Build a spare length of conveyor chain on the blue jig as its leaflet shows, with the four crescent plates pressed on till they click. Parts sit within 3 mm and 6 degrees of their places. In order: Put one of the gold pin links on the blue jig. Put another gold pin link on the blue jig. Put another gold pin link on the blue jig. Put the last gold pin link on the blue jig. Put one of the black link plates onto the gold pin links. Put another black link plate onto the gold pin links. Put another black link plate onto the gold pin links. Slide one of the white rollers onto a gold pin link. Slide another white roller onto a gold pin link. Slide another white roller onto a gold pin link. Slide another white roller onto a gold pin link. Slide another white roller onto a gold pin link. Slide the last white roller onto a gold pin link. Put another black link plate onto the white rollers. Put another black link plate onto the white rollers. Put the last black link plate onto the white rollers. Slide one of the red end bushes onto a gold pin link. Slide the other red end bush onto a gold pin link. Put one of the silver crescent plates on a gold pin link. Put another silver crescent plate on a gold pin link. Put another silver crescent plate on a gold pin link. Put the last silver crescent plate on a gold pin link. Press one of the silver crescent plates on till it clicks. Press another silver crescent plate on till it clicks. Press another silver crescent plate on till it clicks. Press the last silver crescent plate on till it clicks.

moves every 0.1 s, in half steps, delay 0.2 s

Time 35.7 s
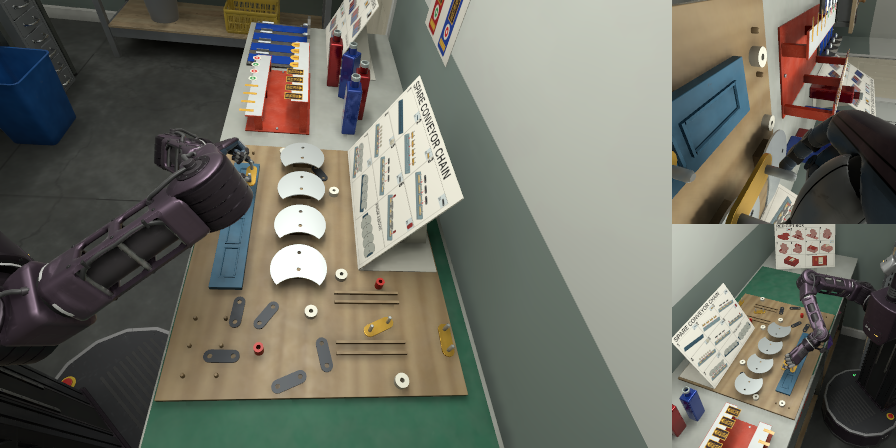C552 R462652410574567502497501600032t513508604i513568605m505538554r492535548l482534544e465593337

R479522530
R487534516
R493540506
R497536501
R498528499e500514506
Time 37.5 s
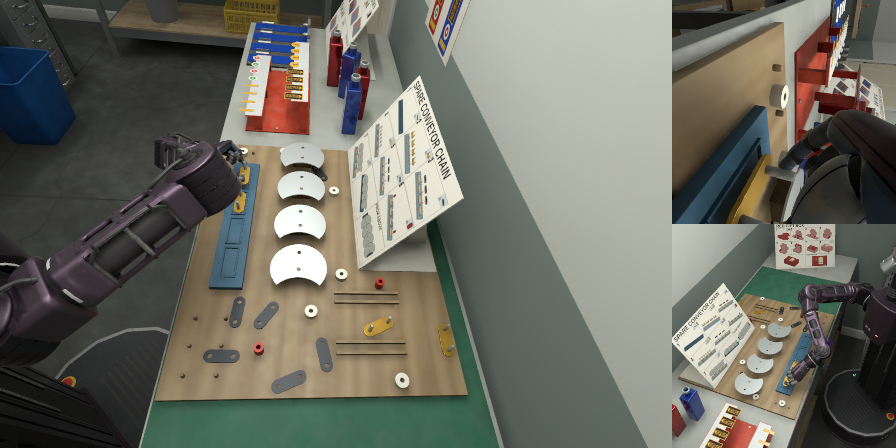C552 R456663418574567502496500600032t512508605i513568605m505538554r492536548l482535544e461601345

R497504497494504515500
R498504499
R497502501
R499502502
hold
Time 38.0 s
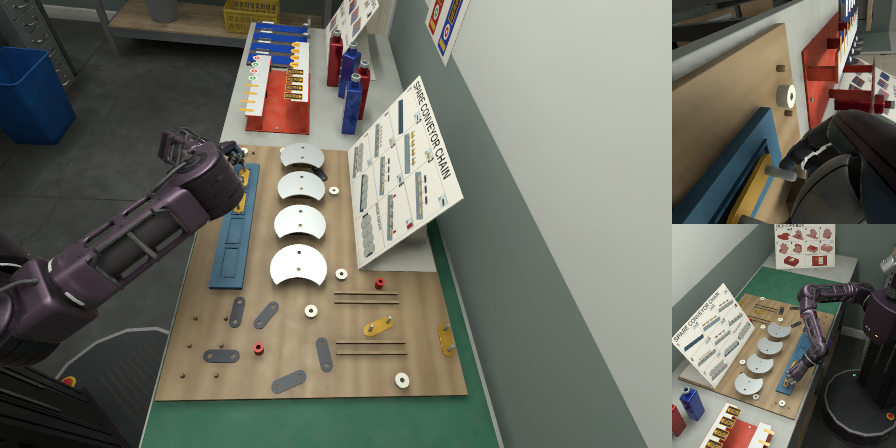C552 R456664418566575497499504600032t512508605i513568605m505538554r492536548l482535544e462602344

R500502500502500494500
R498502499505500489500
R494502500507500483500t501509499
R494502500507500483500
R494502498505500489500
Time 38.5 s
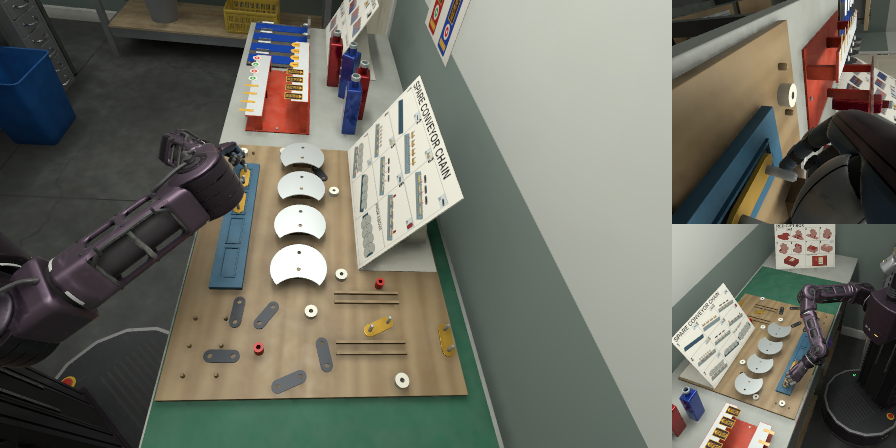C552 R456665418571570499499501600032t512508605i513568605m505538554r492536548l482535544e461603345

R494502498502500494500
hold
hold
R498498499
hold
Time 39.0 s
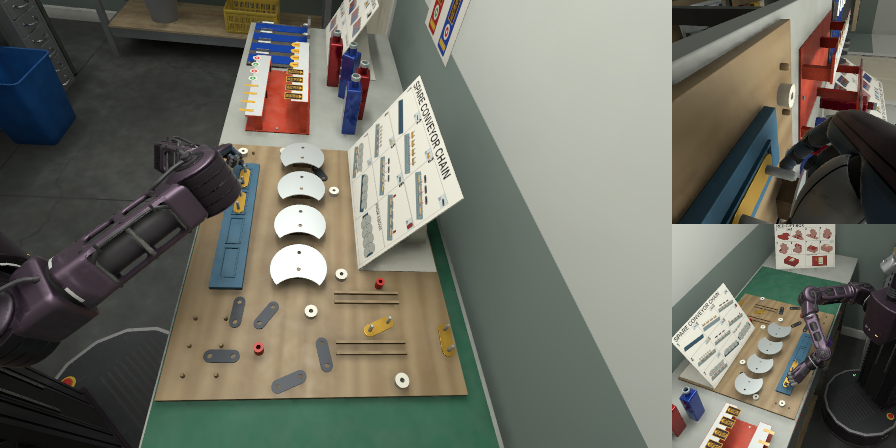C552 R456665418575567501499499600032t513509604i513569605m505538554r492536548l482535544e460603347

Rt501506500i500494500
R498498499501500498500t500502500i500498500
Rt500499500i500501500
Rt500497500i500503500
Rt500495500i500505500
Rt500492500i500509500m500499504r500498502l500499502
Rt500494500i500506500m500500505r500498503l500498503
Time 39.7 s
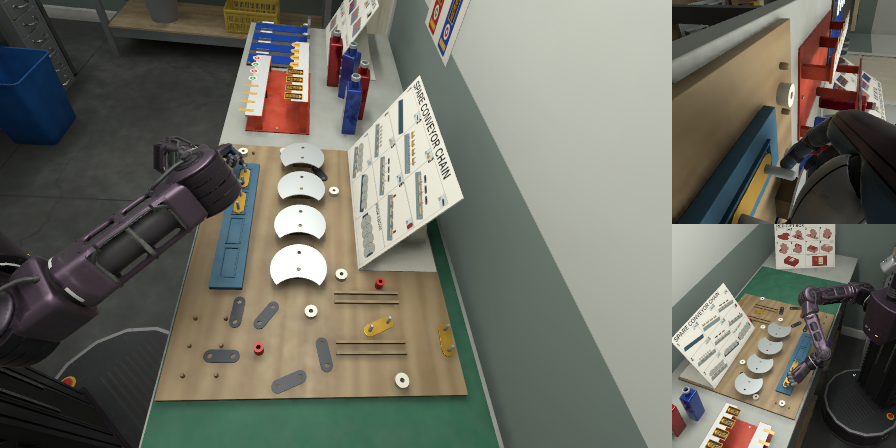C552 R456665418575566501499499600038t513505604i513573605m505538554r492536548l482535544e460603347

Rt500497500m500500505r500498503l500499502
Rm500500505r500499503l501499503
R498492499l501499502
R496484498m500499503r500500502l501499502
R496470498r500500502e495474496
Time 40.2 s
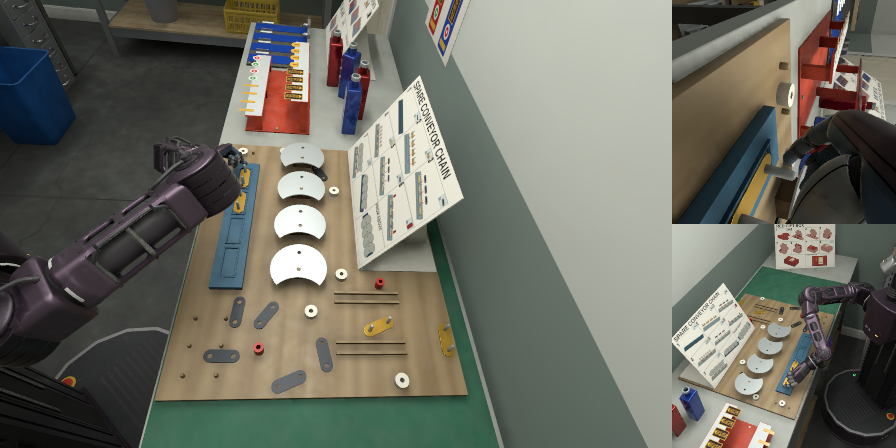C552 R456665418575566501499499600044t513501604i513578605m505537561r492533553l482533548e460603347

R498460499m500500501l500500501
R497460501
R498466499r500501501
R498478499l500501501
hold
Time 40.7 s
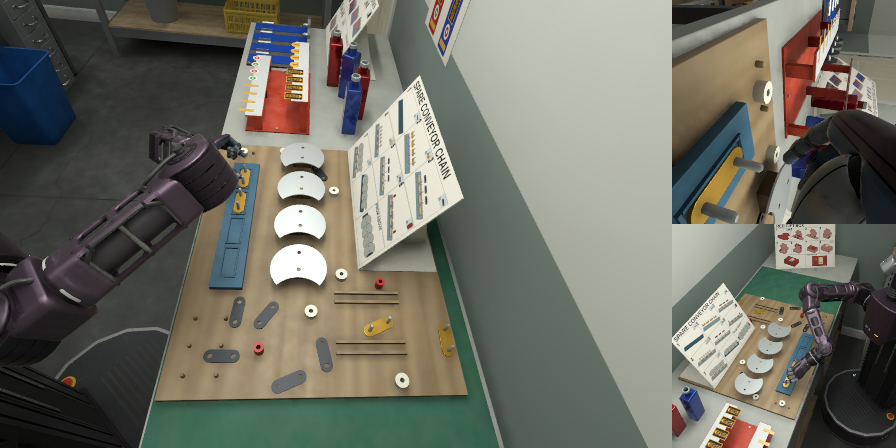C552 R456656418575566501499499600044t513501604i513578605m505537563r492533555l482532549e460597345

hold
hold
hold
R513492486505506504500t500494500i500506500
R530482471511512509500t500489499i500511499e520478469
R547472457517520516500i500510498e527466451
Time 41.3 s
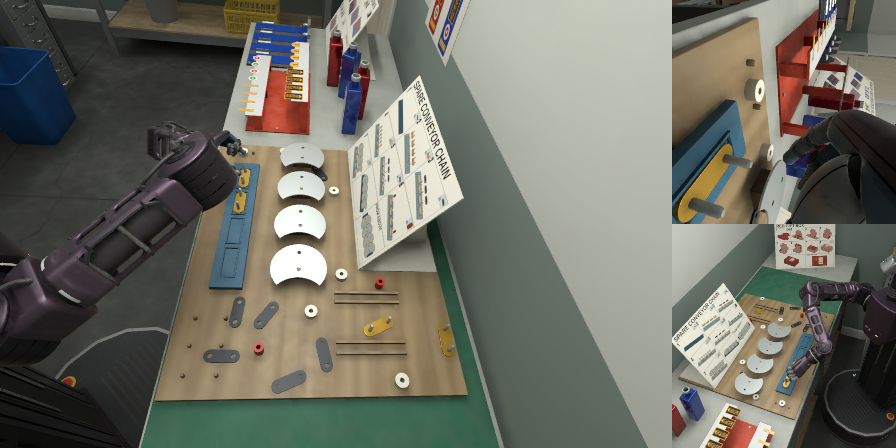C552 R458655416574567501502497600049t513498605i513581606m505537563r492534555l482533550e461596343

R557466448520524519500e538472436
R563464444522526520500e547486424
R566464441523526518500e547494420
R563468442523526518500e542498420
R561470443522526520500e539502419
